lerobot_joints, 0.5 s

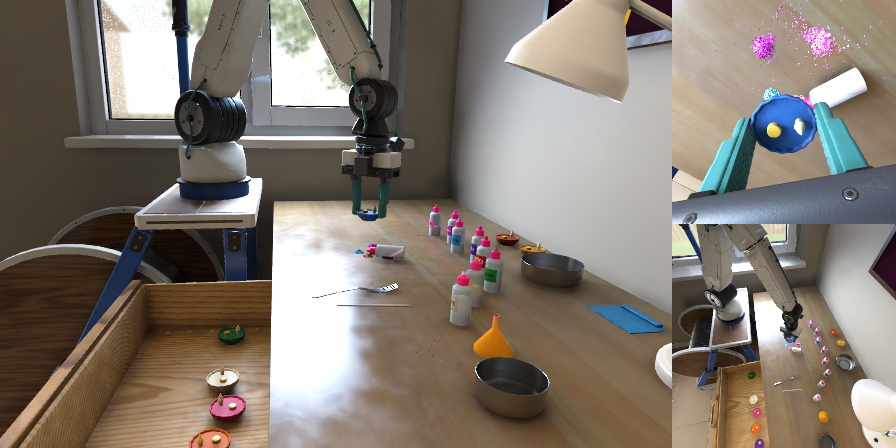R joints 37 19 130 -1 31 -89, 580 -297 842, -1 0 -100, 79 -61 -1, 49. Camera 393 -1225 1046, 12 96 -24, 99 -12 1
{"j1.pos": 37.5, "j2.pos": 19.3, "j3.pos": 129.7, "j4.pos": -0.7, "j5.pos": 31.5, "j6.pos": -89.2, "grip.pos": 44}

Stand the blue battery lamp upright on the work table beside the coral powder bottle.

{"j1.pos": 35.3, "j2.pos": 28.1, "j3.pos": 128.5, "j4.pos": -0.4, "j5.pos": 23.4, "j6.pos": -88.9, "grip.pos": 39}
